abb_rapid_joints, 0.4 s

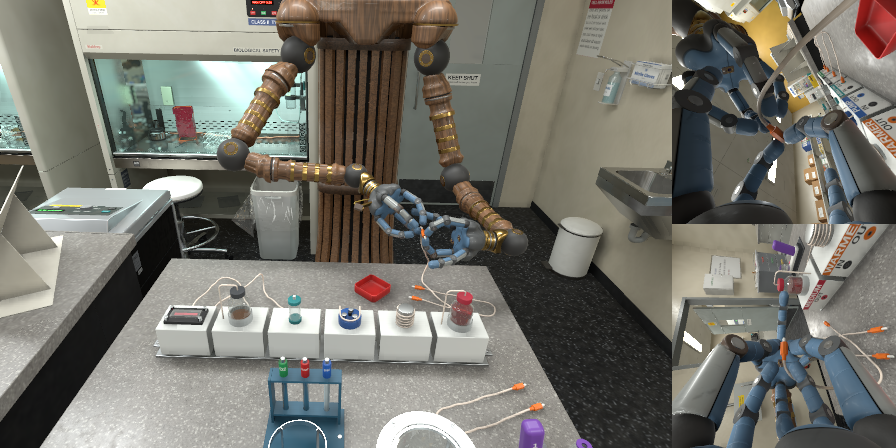R joints 40 53 -122 119 -30 -52 -55, 588 154 242, 73 63 -28, -60 38 -70, 30, tips 0 -25 179, 25 0 179, 0 25 179, -25 0 179. L joints 60 18 -50 78 110 -95 -79, 624 176 230, 11 -99 11, -19 -13 -97, 7, tips 0 13 162, 116 0 177, 0 -13 162, -115 0 177. Torso joints 491. Base. Camera 1657 -65 812, -88 -2 -47, -3 100 2
T_ROB_R: MoveAbsJ [40.1,52.7,-121.7,119.4,-29.7,-51.7,-55.3], vmax, fine, tool0;
T_ROB_R: g_MoveTo 30.0;
T_ROB_R: Set_thumb [0.0,-24.9,178.9];
T_ROB_R: Set_index [24.7,-0.2,178.8];
T_ROB_R: Set_middle [0.2,24.6,179.0];
T_ROB_R: Set_ring [-24.9,0.2,179.0];
T_ROB_L: MoveAbsJ [60.1,17.6,-50.5,77.5,109.5,-95.1,-78.9], vmax, fine, tool0;
T_ROB_L: g_MoveTo 6.7;
T_ROB_L: Set_thumb [0.0,13.0,161.8];
T_ROB_L: Set_index [116.0,0.0,176.6];
T_ROB_L: Set_middle [0.0,-13.3,162.3];
T_ROB_L: Set_ring [-115.5,0.0,176.7];
Set_torso [491.0];
Set_base [0.0,0.0,0.0];

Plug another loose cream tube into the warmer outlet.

T_ROB_R: MoveAbsJ [37.7,52.0,-119.9,117.1,-29.4,-51.1,-55.3], vmax, fine, tool0;
T_ROB_R: g_MoveTo 30.3;
T_ROB_R: Set_thumb [0.0,-25.1,179.2];
T_ROB_R: Set_index [24.6,0.0,178.9];
T_ROB_R: Set_middle [0.4,25.0,179.2];
T_ROB_R: Set_ring [-25.4,-0.3,179.3];
T_ROB_L: g_MoveTo 0.0;
T_ROB_L: Set_thumb [0.0,4.4,155.0];
T_ROB_L: Set_index [115.9,0.0,176.7];
T_ROB_L: Set_middle [-0.1,-1.9,153.0];
T_ROB_L: Set_ring [-115.1,0.0,176.8];
